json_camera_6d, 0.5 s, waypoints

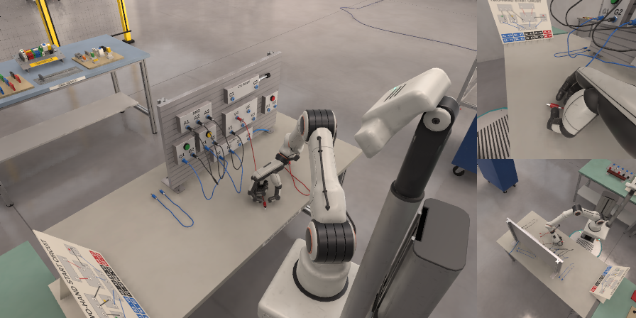R 115 191 1491, 2 100 9, -100 2 -6, 10, tips 24 44 155, 25 89 157, 9 61 105, -14 57 94, -30 56 84. Base. Camera 1093, 1 -78 -63
{"arm": {"position": [0.115, 0.191, 1.491], "rotation": [0.059, 0.090, -0.994, -0.998, 0.025, -0.057], "gripper": 0.010, "thumb": [0.024, 0.044, 0.155], "index": [0.025, 0.089, 0.157], "middle": [0.009, 0.061, 0.105], "ring": [-0.014, 0.057, 0.094], "little": [-0.030, 0.056, 0.084]}, "base": [0.000, 0.000, 0.000]}

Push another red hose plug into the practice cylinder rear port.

{"arm": {"position": [0.115, 0.201, 1.499], "rotation": [0.058, 0.089, -0.994, -0.998, 0.024, -0.056], "gripper": 0.010, "thumb": [0.024, 0.044, 0.155], "index": [0.025, 0.090, 0.157], "middle": [0.009, 0.062, 0.105], "ring": [-0.014, 0.057, 0.094], "little": [-0.030, 0.056, 0.084]}, "base": [0.000, 0.000, 0.000]}
